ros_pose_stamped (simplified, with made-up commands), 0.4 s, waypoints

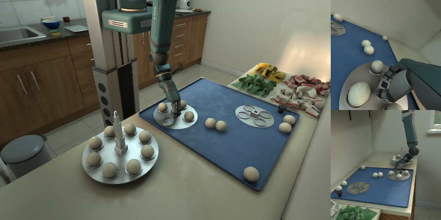R 421 -192 26, 14 13 -98, 70 -71 0, 25, tips 14 25 124, 20 64 125, 4 65 125. Base. Camera 701 -770 494, -40 70 -59, 85 52 3
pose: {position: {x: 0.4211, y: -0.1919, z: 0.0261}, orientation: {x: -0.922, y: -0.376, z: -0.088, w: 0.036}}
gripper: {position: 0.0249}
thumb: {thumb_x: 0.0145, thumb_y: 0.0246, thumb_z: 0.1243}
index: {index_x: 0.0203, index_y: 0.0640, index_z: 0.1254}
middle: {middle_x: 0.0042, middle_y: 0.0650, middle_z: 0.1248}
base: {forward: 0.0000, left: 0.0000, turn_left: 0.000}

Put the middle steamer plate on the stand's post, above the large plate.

pose: {position: {x: 0.4207, y: -0.1927, z: 0.0276}, orientation: {x: -0.944, y: -0.283, z: -0.164, w: 0.048}}
gripper: {position: 0.0104}
thumb: {thumb_x: 0.0163, thumb_y: 0.0430, thumb_z: 0.1191}
index: {index_x: 0.0201, index_y: 0.0516, index_z: 0.1209}
middle: {middle_x: 0.0039, middle_y: 0.0595, middle_z: 0.1222}
base: {forward: 0.0000, left: 0.0000, turn_left: -0.001}
